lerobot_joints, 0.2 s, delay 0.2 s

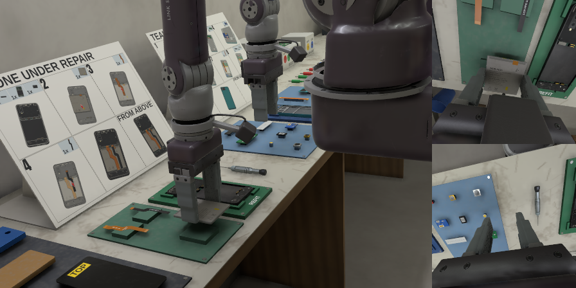R joints 10 31 29 108 -1 12 -9, 385 -246 104, 0 0 -100, 0 100 0, 44. L joints -20 37 36 102 -2 4 23, 359 84 43, 1 0 -100, 1 -100 0, 66. Torso joints 799. Base. Camera -75 730 428, 49 -80 -34, -87 -49 -9
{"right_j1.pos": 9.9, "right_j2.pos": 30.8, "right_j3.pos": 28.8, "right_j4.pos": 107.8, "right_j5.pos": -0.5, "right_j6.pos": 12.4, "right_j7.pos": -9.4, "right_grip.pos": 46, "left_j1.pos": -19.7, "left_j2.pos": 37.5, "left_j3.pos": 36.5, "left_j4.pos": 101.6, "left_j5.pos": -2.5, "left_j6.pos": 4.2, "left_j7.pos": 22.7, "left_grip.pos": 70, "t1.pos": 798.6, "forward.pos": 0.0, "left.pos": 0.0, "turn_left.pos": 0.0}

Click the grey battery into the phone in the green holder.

{"right_j1.pos": 9.9, "right_j2.pos": 30.8, "right_j3.pos": 28.8, "right_j4.pos": 107.9, "right_j5.pos": -0.5, "right_j6.pos": 12.3, "right_j7.pos": -9.4, "right_grip.pos": 46, "left_j1.pos": -30.9, "left_j2.pos": 44.1, "left_j3.pos": 30.2, "left_j4.pos": 90.8, "left_j5.pos": -0.3, "left_j6.pos": 14.6, "left_j7.pos": 31.8, "left_grip.pos": 60, "t1.pos": 798.6, "forward.pos": 0.1, "left.pos": 0.1, "turn_left.pos": 0.0}
